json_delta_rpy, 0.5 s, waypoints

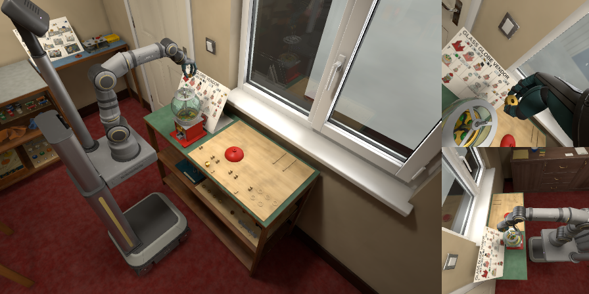R 500 -7 1212, 0 0 -100, 100 0 0, 17, tips 12 23 104, 21 52 106, 4 54 105. Base. Camera -182 -959 1920, 47 49 -74, 73 -69 0

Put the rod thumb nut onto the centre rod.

{"arm": {"position": {"x": -5.1, "y": 2.3, "z": -0.8}, "rotation": {"roll": -0.1, "pitch": 0.0, "yaw": 11.5}, "grip": 0.02, "thumb": {"thumb_x": 0.8, "thumb_y": 9.8, "thumb_z": -2.7}, "index": {"index_x": -1.0, "index_y": -4.8, "index_z": -1.3}, "middle": {"middle_x": 0.0, "middle_y": -5.0, "middle_z": -2.0}}, "base": {"forward": 0.0, "left": -0.1, "turn_left": 0.0}}
